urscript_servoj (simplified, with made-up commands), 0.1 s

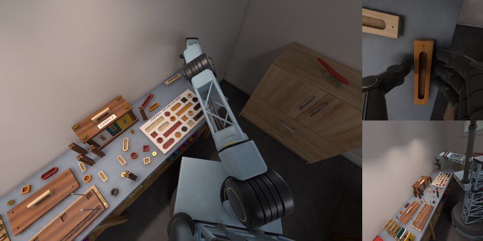R joints -27 83 -31 38 34 64 39, 944 277 804, 1 0 -100, 85 -53 0, 44, tips 0 -35 176, 30 32 178, 0 33 178, -30 33 178. Torso joints 589. Base. Camera 5 213 1722, 48 7 -87, 14 -99 0
servoj([-0.4642, 1.4570, -0.5347, 0.6575, 0.5961, 1.1183, 0.6721])
rq_move(181)
set_thumb([0.000, -0.035, 0.176])
set_index([0.030, 0.032, 0.178])
set_middle([0.000, 0.033, 0.178])
set_ring([-0.030, 0.033, 0.178])
set_torso([0.589])
set_base([0.000, 0.000, 0.0000])

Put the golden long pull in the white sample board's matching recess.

servoj([-0.4649, 1.4560, -0.5342, 0.6607, 0.5964, 1.1160, 0.6709])
rq_move(183)
set_thumb([0.000, -0.034, 0.176])
set_index([0.030, 0.031, 0.178])
set_ring([-0.030, 0.031, 0.178])
set_base([0.000, 0.000, 0.0002])
